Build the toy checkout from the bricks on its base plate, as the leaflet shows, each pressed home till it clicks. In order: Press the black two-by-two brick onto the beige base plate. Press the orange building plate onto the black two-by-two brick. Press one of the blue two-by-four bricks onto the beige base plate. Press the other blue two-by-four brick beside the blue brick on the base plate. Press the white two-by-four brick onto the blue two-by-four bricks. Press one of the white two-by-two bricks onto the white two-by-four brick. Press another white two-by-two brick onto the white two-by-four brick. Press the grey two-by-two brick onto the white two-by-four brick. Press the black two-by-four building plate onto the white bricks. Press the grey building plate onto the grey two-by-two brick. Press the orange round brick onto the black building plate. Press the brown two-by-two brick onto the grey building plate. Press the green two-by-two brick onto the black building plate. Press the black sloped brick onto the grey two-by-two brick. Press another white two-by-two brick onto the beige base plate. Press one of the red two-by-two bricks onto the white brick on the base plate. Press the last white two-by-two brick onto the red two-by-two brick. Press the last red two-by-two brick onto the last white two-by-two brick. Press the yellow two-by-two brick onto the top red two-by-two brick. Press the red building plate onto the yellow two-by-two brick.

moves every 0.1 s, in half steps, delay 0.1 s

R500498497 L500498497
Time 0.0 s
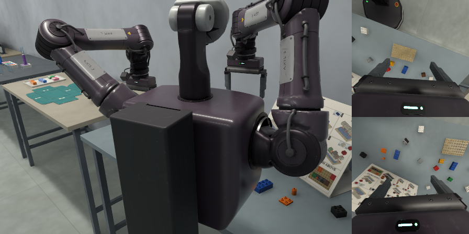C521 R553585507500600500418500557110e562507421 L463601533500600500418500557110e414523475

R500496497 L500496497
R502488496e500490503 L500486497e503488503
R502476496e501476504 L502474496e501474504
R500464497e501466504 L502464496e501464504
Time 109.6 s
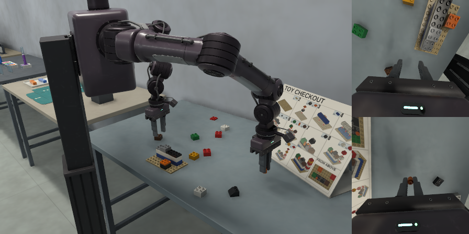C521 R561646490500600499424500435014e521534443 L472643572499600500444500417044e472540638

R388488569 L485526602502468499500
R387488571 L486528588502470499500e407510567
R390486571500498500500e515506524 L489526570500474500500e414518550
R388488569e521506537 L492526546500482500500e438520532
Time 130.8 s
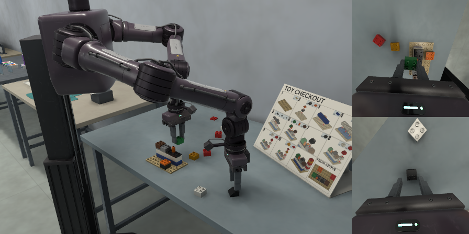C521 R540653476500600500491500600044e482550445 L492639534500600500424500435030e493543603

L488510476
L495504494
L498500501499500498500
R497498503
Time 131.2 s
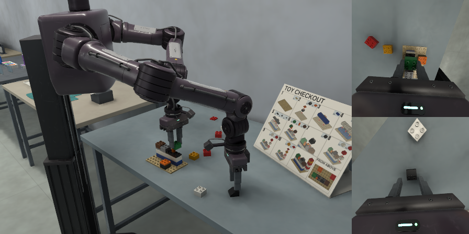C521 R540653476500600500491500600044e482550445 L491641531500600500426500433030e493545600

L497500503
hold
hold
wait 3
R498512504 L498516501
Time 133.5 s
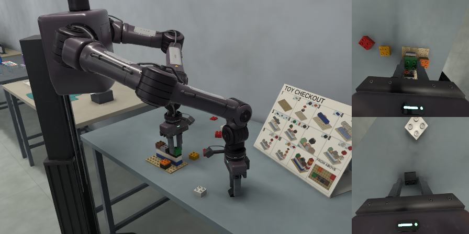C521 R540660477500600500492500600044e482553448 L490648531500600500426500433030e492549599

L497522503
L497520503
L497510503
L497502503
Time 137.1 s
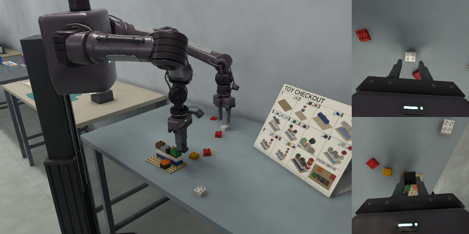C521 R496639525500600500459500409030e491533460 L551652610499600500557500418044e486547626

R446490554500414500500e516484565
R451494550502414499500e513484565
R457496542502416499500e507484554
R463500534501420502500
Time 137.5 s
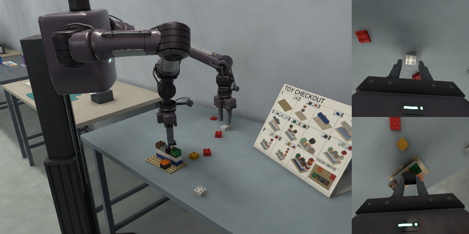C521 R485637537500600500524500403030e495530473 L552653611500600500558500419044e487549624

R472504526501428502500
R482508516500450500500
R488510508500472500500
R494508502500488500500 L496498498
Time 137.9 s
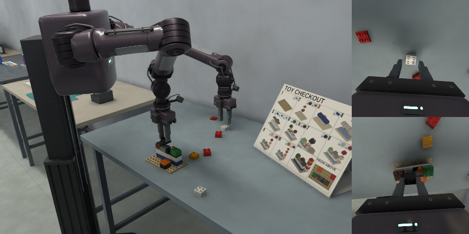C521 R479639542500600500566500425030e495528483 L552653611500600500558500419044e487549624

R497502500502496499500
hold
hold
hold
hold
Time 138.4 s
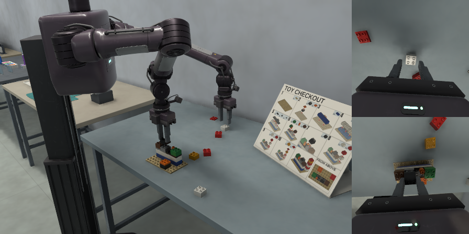C521 R479639543500600500567500426030e495528483 L552653611500600500558500419044e487549624

R497500497 L495496497
R498500494 L493496495
hold
hold
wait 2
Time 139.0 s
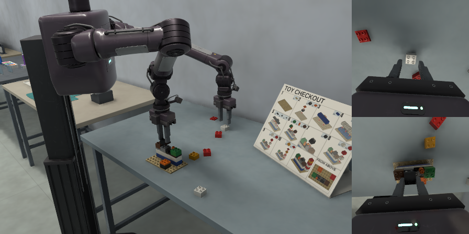C521 R479639542500600500567500426030e495528483 L552653611500600500558500419044e487549625

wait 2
R497508500 L497514497500502500500
R496516501 L497530497
R497514500 L496534498
R499508498 L497526500
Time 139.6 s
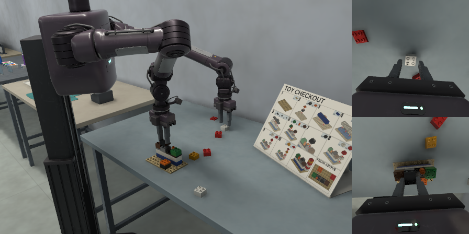C521 R479641542500600500567500426030e495530484 L552657611500600500558500418044e487551622

R496504498 L496516498
R493502501 L495504497
L494500500
R497502500 L494498500
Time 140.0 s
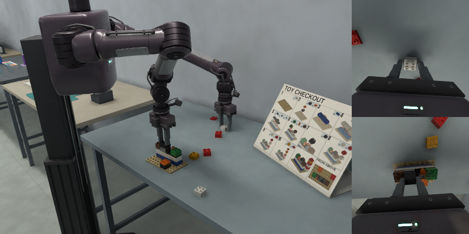C521 R479643543500600500567500426030e495531484 L552661611500600500558500418044e487554619

hold
R499504498
hold
hold
R499504498498500501500
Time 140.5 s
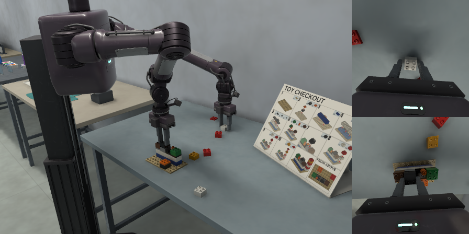C521 R479643543500600500567500426030e495531485 L552661611500600500558500418044e487554618

hold
hold
R499498498
R499494498
hold
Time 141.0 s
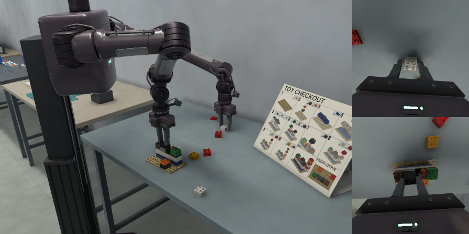C521 R479643543500600499567500426030e495531485 L552661611500600500558500418044e487554618

R497498497
R497502497
R499504498
R499504498
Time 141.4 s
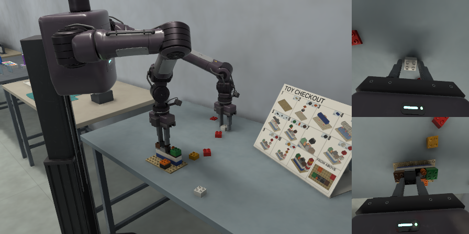C521 R479642543500600499567500426030e495531485 L552661611500600500558500418044e487554619

hold
R497502497
hold
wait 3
R497514497
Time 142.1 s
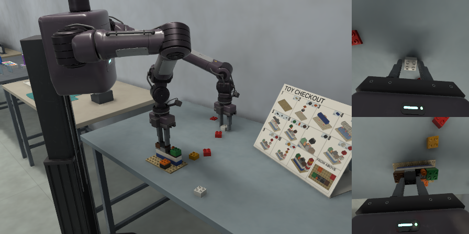C521 R479643543500600500567500426030e495531485 L552661611500600500558500418044e487554619

R497526497
R497522497
R497520497
R497510497
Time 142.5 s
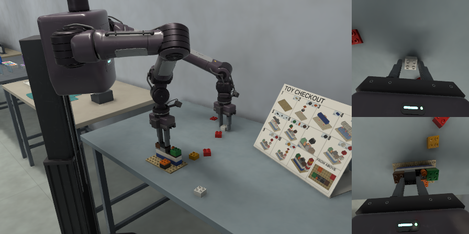C521 R479644543500600500567500426030e495532485 L552661611500600500558500418044e487554618

R497502497
R497500497
hold
hold
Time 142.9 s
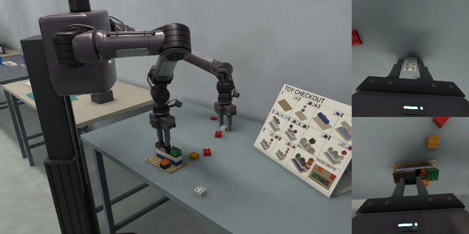C521 R479644543500600500567500426030e495532485 L552661611500600500558500418044e487554618

hold
R496498498500500500514 L494496500500500500460
L496498498500500500460
L496498498502500499460
R499498498
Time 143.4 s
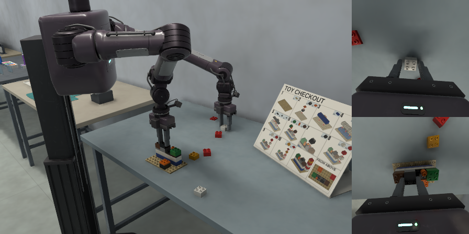C521 R479644543500600500567500426030e495532485 L552661611500600500558500418044e487554619

hold
L494496500500500500464
R499500498
hold
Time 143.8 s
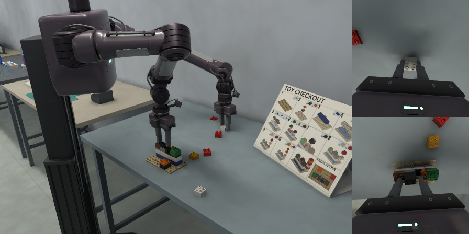C521 R479644543500600500567500426044e495532485 L552661611500600500557500418030e487554619

R497496497 L496494498
R497478497 L495474497
R500460494 L492452497
R509462479 L480446488
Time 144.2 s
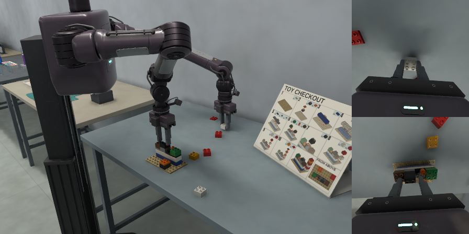C521 R479639542500600500567500426044e495529484 L552656611500600500558500418030e487551623

R517476459500498500500e498468457 L462452474e488466542
R531494429500496500500 L440460454500498500500
R546508406500494500500 L418466438500496500500
R552520395500494500500e480506393 L403474427498496501500
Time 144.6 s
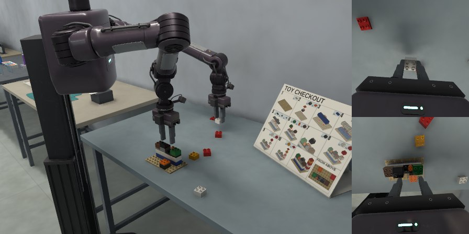C521 R485637531500600499569500428044e495524475 L542648604501600500559500419030e483545632

R552524392502496499500e470532388 L401478424498496501500
R551528390500496500500e461536393 L398482424501496502500
R554528391500494500500e456532403 L398484424501496502500
R554528394500494500500e453532417 L399482426498496501500
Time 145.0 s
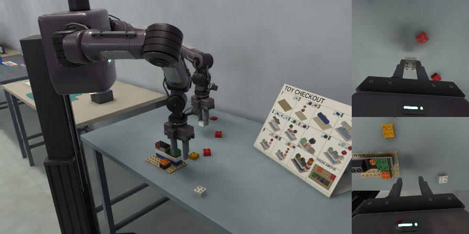C521 R497643508500600500572500430044e488528451 L521644588501600501561500421030e478545640

R551528396500494500500e456524433 L401482427
R544528407e464524452 L398482427500496500500e519494476
R537528426499496498500e474526470 L399482426e533480459
R525528449499496498500 L401482427500496503500e540472445
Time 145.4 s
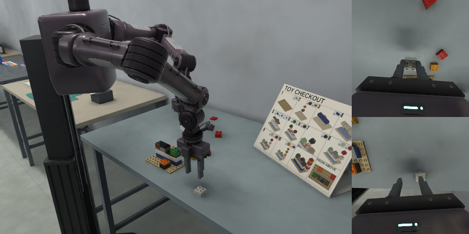C521 R508649486499600500574501433044e478534436 L499640571501600500563499423030e479545639

R513524473 L399484428500496503500e542474435
R504514489 L399484428500496500500e543478418
L402486431500496500500e538488409
L413490438500496500500e533486409
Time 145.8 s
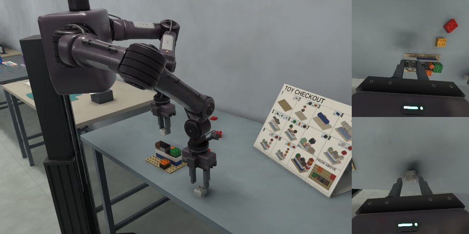C521 R511654480500600500575500434044e476537434 L477636555501600500565500424030e488540624

L427496449500496500500e523492420
R500498503 L450506466e510508444
L470514481498498501500e502516472
L485510495
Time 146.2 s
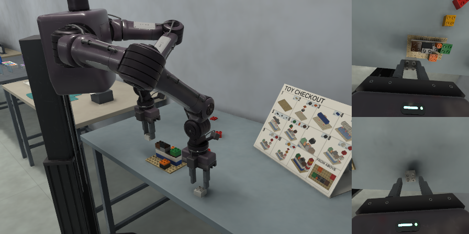C521 R511654480500600500575500434044e476537434 L463637545500600500567500426030e493540605

hold
hold
hold
hold
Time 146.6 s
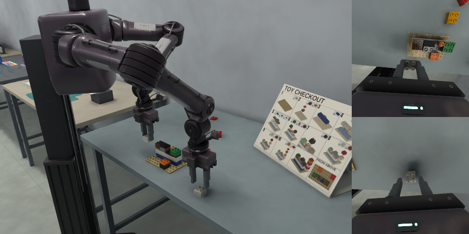C521 R511654481500600500575500434044e476537434 L462637545500600500567500426030e493540605

hold
L498500501
R498498504 L501500504
hold
hold
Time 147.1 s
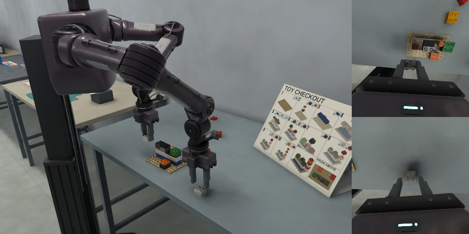C521 R511654481500600500575500434044e476537434 L463637545500600500567500426030e493540605

R497498503
L498500501
hold
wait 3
L496526501
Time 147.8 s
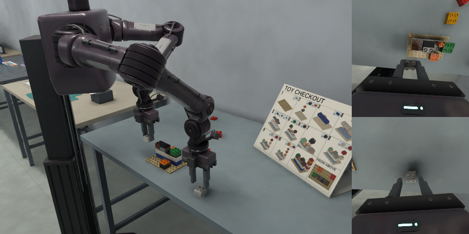C521 R511654481500600500575500434044e476537434 L463638545500600500567500426030e493540605

L494552500
L496564498
L497564500500500500500
L496556501
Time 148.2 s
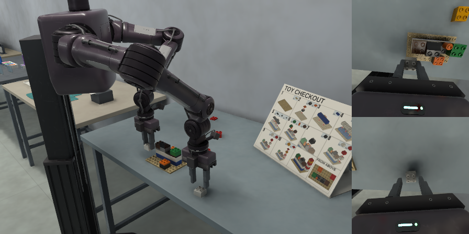C521 R511654481500600500575500434044e476537434 L463651544500600500567500426030e492549604

L497544503
L498528501
L498514501
L498506501
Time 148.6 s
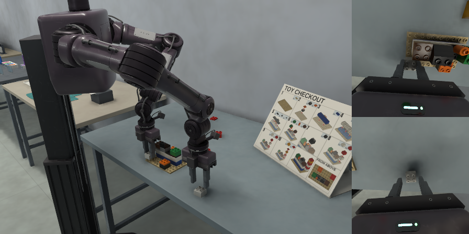C521 R511654481500600500575500434044e476537434 L462658544500600500567500426030e491553603

L497504503
L498504501
L498504501
hold
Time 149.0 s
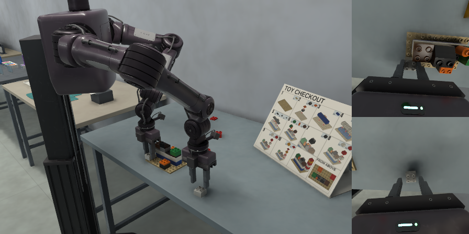C521 R511653481500600500575500434044e476537434 L462659544500600500567500426030e491553603

hold
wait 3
L498498501
L498496501e503492495
hold
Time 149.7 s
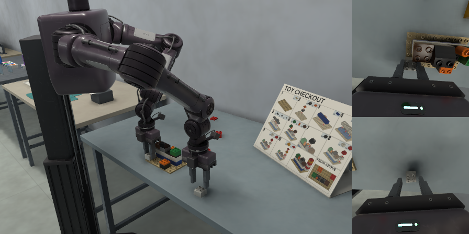C521 R511654481500600500575500434044e476537434 L463658544500600500567500426030e491553603

L497498500
L497502500
L498504501
hold
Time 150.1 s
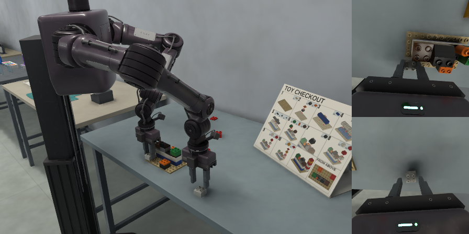C521 R511653481500600500575500434044e476537434 L462659544500600500567500426030e491553602

L498504501
hold
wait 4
L498516501
L498526501
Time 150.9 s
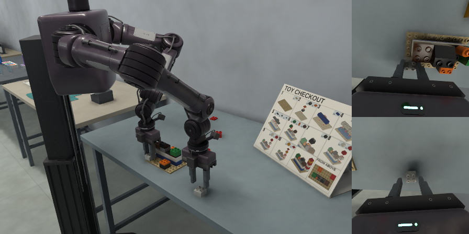C521 R511654481500600500575500434044e476537434 L462659544500600500567500426030e491553602

L500522503
hold
L500512503
L498504504
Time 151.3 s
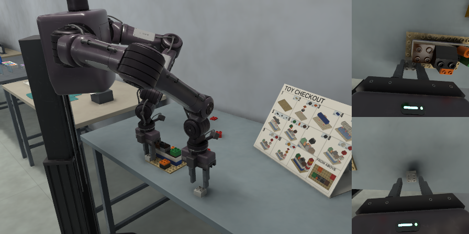C521 R510653481500600500575500434044e476537434 L462660544500600500567500426030e491553602

L498502504
hold
L497500503
hold
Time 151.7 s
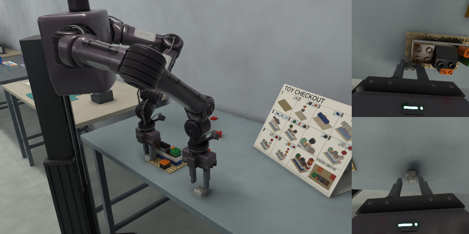C521 R511654481500600500575500434044e476537434 L463660544500600500567500426030e491553602

L498500501500500500514
hold
hold
hold
hold
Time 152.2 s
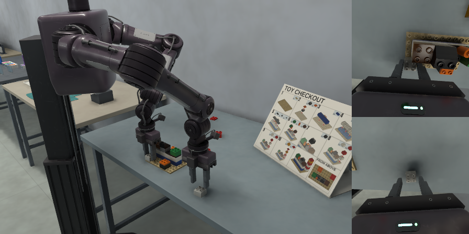C521 R511653481500600500575500434044e476537434 L463660544500600500567500426044e491554602

L497500503
L497496503
L497474503
L498446501
L500424500
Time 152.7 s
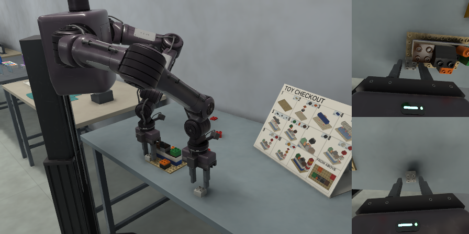C521 R511654481500600500575500434044e476537434 L462658544500600500567500426044e491552603

L498414501
L503426503e508448503
L511446504500504500500e505458509
L535468504500514500500
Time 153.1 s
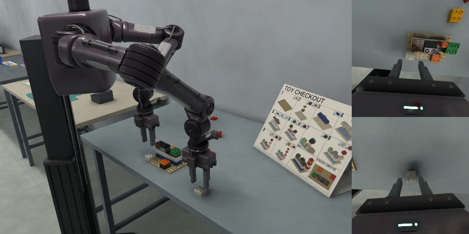C521 R511653481500600500575500434044e476537434 L463641544500600500567500426044e493542605

L563490509500524500500
L591508511500530500500
L610518514500536500500
L617524513500540500500e499484508
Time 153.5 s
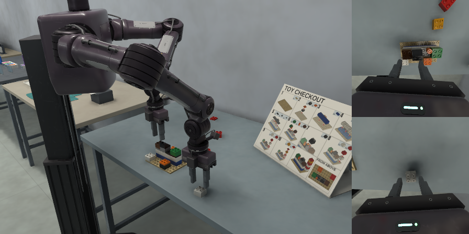C521 R511654481500600500575500434044e476537434 L480638546500600500551500414044e493536611

L617528513500540500500e502486499
L617530513499540498500e504494483
L611530513499538498500e505500475
L598530513499536498500
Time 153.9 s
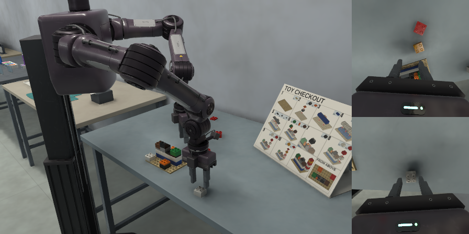C521 R511654481500600500575500434044e476537434 L503644548500600500527500404044e493534610

L580530510499534498500
L553530507500526500500
L528524505500514500500
L511514504499506498500
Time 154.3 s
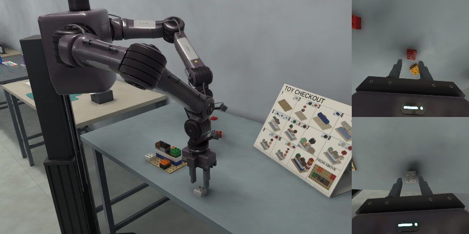C521 R511654481500600500575500434044e476537434 L522652550499600500502500400044e494537602

hold
hold
hold
hold
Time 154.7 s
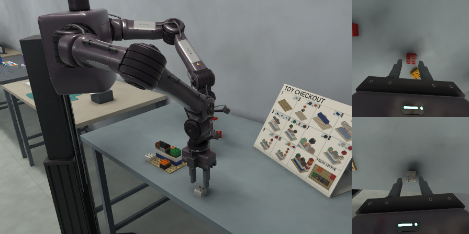C521 R511653481500600500575500434044e476537434 L523653550500600500500500400044e494537602

hold
L497516500
L496532498502502499500
L497536500
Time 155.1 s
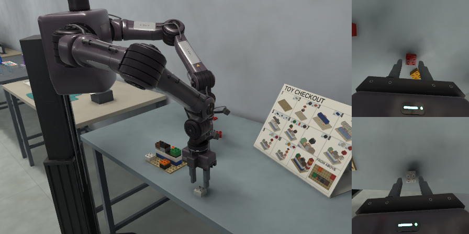C521 R511654481500600500575500434044e476537434 L523656550500600500500500400044e494538602

L498528501
L498516501
L497506503
hold
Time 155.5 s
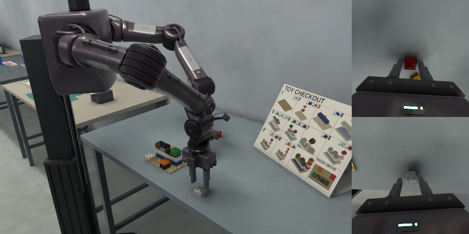C521 R511654481500600500575500434044e476537434 L523661550500600501499501400044e493543599

L497500503
hold
hold
L498498501500500500460
L498498501500500500460
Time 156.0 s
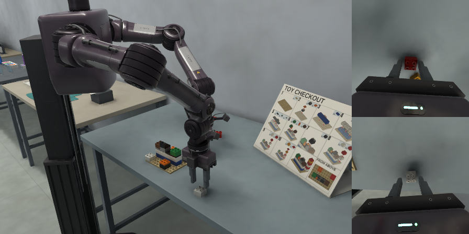C521 R511654481500600500575500434044e476537434 L523661550500600501500501400044e493543599

L498498501500500500460
L497498503500500500460
hold
hold
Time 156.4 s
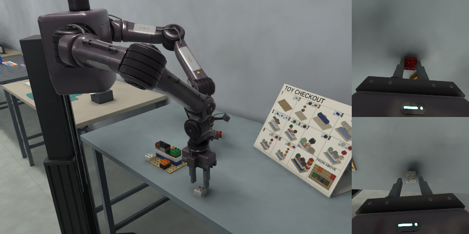C521 R511654481500600500575500434044e476537434 L523661550500600501500501400030e493543599

L498494501
L498472501
L493446501498498501500
L473434499498492501500
